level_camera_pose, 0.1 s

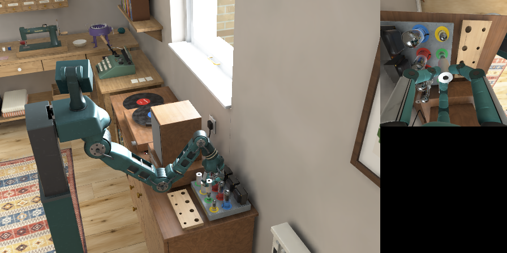R 65 1150 1391, -12 99 6, -98 -13 17, 21, tips 0 -15 150, 18 10 151, -18 10 150. Base. Camera 1295, -1 52 85, 100 2 0
R516788598488599506402487517021t500500500i500500500m500500500 B500500500

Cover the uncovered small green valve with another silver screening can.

R516788598489599505402488517033t500531479i454477456m545479460
